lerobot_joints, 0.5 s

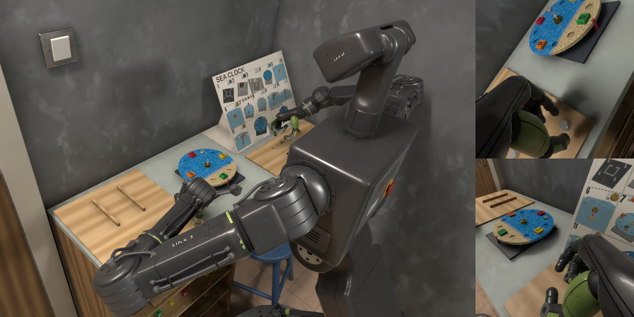R joints -6 85 -19 96 147 -47 -42, 375 -345 96, -20 61 -76, 91 40 9, 13, tips 17 27 107, 17 67 108, 6 43 74, -10 40 66, -21 39 60. L joints 50 53 -80 131 30 -63 51, 362 107 38, -1 -1 -100, -84 55 0, 15, tips 15 -25 125, 15 -68 125, 7 -43 74, -10 -41 66, -21 -39 59. Torso joints 445. Base. Camera -164 679 864, 45 -65 -61, -77 -63 9
{"right_j1.pos": -5.8, "right_j2.pos": 85.4, "right_j3.pos": -18.9, "right_j4.pos": 96.2, "right_j5.pos": 147.2, "right_j6.pos": -47.2, "right_j7.pos": -42.3, "right_grip.pos": 13, "right_thumb_x.pos": 16.9, "right_thumb_y.pos": 27.1, "right_thumb_z.pos": 106.5, "right_index_x.pos": 17.3, "right_index_y.pos": 66.8, "right_index_z.pos": 108.0, "right_middle_x.pos": 6.5, "right_middle_y.pos": 43.4, "right_middle_z.pos": 74.4, "right_ring_x.pos": -9.9, "right_ring_y.pos": 40.1, "right_ring_z.pos": 66.1, "right_little_x.pos": -21.5, "right_little_y.pos": 38.7, "right_little_z.pos": 59.9, "left_j1.pos": 50.2, "left_j2.pos": 52.9, "left_j3.pos": -80.5, "left_j4.pos": 131.5, "left_j5.pos": 30.0, "left_j6.pos": -62.5, "left_j7.pos": 51.3, "left_grip.pos": 16, "left_thumb_x.pos": 15.2, "left_thumb_y.pos": -25.2, "left_thumb_z.pos": 124.8, "left_index_x.pos": 15.2, "left_index_y.pos": -68.1, "left_index_z.pos": 125.4, "left_middle_x.pos": 6.6, "left_middle_y.pos": -43.1, "left_middle_z.pos": 73.5, "left_ring_x.pos": -9.7, "left_ring_y.pos": -40.5, "left_ring_z.pos": 65.8, "left_little_x.pos": -21.0, "left_little_y.pos": -39.4, "left_little_z.pos": 59.4, "t1.pos": 444.6, "forward.pos": 0.0, "left.pos": 0.0, "turn_left.pos": 0.0}

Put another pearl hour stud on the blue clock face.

{"right_j1.pos": -5.8, "right_j2.pos": 85.4, "right_j3.pos": -18.9, "right_j4.pos": 96.2, "right_j5.pos": 147.2, "right_j6.pos": -47.2, "right_j7.pos": -42.3, "right_grip.pos": 14, "right_thumb_x.pos": 17.0, "right_thumb_y.pos": 26.9, "right_thumb_z.pos": 106.6, "right_index_x.pos": 18.1, "right_index_y.pos": 66.5, "right_index_z.pos": 107.9, "right_middle_x.pos": 5.7, "right_middle_y.pos": 43.8, "right_middle_z.pos": 74.0, "right_ring_x.pos": -10.0, "right_ring_y.pos": 40.1, "right_ring_z.pos": 65.9, "right_little_x.pos": -21.2, "right_little_y.pos": 38.6, "right_little_z.pos": 60.0, "left_j1.pos": 48.6, "left_j2.pos": 52.3, "left_j3.pos": -81.0, "left_j4.pos": 129.5, "left_j5.pos": 28.0, "left_j6.pos": -60.8, "left_j7.pos": 51.1, "left_grip.pos": 16, "left_thumb_x.pos": 14.9, "left_thumb_y.pos": -25.1, "left_thumb_z.pos": 124.6, "left_index_x.pos": 15.1, "left_index_y.pos": -68.8, "left_index_z.pos": 125.6, "left_middle_x.pos": 6.6, "left_middle_y.pos": -43.2, "left_middle_z.pos": 73.7, "left_ring_x.pos": -9.8, "left_ring_y.pos": -40.6, "left_ring_z.pos": 65.2, "left_little_x.pos": -20.8, "left_little_y.pos": -39.4, "left_little_z.pos": 59.5, "t1.pos": 444.6, "forward.pos": -0.1, "left.pos": 0.0, "turn_left.pos": 0.0}
